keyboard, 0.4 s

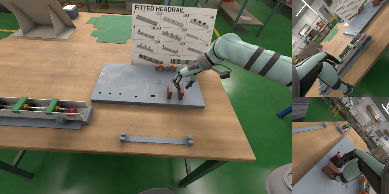R 172 405 407, 0 100 0, -100 0 4, 24, tips 13 21 104, 20 57 105, 6 57 106. L -430 332 153, 0 100 0, -13 0 -99, 48, tips 13 2 104, 12 -80 105, 5 -36 62. Base. Head -18 42. Camera 464, 3 76 65, 100 -4 0

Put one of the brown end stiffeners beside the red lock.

R> f9 x1 L> x1
